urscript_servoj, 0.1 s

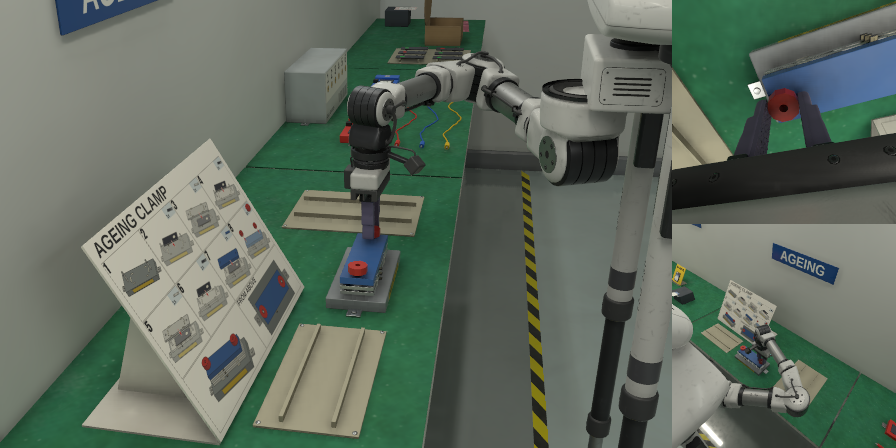R joints 66 96 -81 133 -79 92 71, 584 11 73, 0 1 -100, 5 100 1, 30. Torso joints 552. Base. Camera 361 1310 657, 20 -89 -40, -98 -21 -2
servoj([1.1458, 1.6743, -1.4140, 2.3249, -1.3833, 1.6078, 1.2437])
rq_move(186)
set_torso([0.552])
set_base([0.000, 0.000, 0.0000])

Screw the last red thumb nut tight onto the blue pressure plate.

servoj([1.1512, 1.7057, -1.4263, 2.3290, -1.3710, 1.5752, 1.5638])
rq_move(212)
set_base([0.000, 0.000, 0.0001])
